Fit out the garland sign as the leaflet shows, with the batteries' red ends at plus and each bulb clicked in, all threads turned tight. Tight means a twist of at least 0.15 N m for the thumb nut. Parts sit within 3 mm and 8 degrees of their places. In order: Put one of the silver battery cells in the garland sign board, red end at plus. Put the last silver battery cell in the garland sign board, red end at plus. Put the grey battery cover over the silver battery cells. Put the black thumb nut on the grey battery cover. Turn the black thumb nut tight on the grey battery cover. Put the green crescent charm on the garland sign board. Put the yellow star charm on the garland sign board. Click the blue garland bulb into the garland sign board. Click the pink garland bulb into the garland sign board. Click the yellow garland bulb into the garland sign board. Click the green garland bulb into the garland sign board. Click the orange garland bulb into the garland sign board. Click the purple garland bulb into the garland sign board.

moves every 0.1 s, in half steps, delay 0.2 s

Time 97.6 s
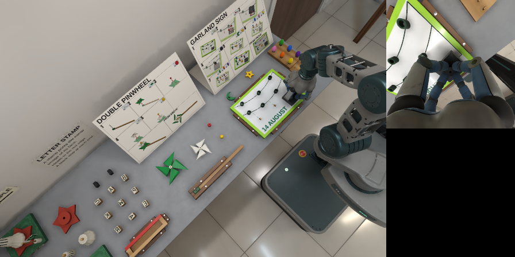C570 R582746378500600500566500425020t500481655i519500655m500519656r480500656e598637323

Rt500507497i489500495m500488494r512500494
Rt500499500i499500500m500499500r499500500
Rt500498500i502500500m500502500r498500500
Rt500496500i504500500m500504500r496500500
Rt500494501i507500500m500507500r495500500
Rt500494501i507500501m500508500r494500500
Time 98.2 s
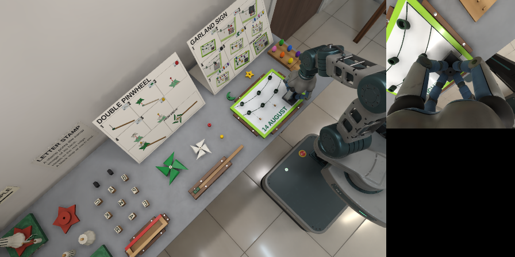C570 R582746378500600500566500424025t500478656i521500656m500522657r477500656e598637323

Rt500495501i506500501m500505500r495500500
Rt500497501m500503501r497500501
R500492500i502500501
R500476500500498500500
R488466501500478500500
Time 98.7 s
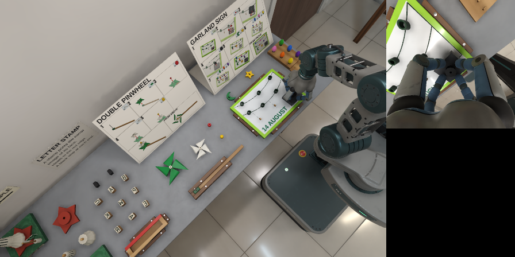C570 R582746378500600500565500424039t500471657i529500657m500529657r471500657e598637323

R465468502500448500500
R446474504500420500500
R435482504500402500500
R433488503500394500500e490502524
R435494504500392500500e490504528
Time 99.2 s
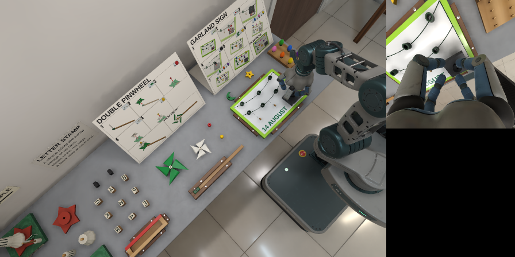C570 R571738379500600500595500470040t500471657i529500657m500530658r471500657e597637321

R439496504500392500500
R442498503500392500500
R442498503500390500500
R444498504499390502500
R446498504499392502500
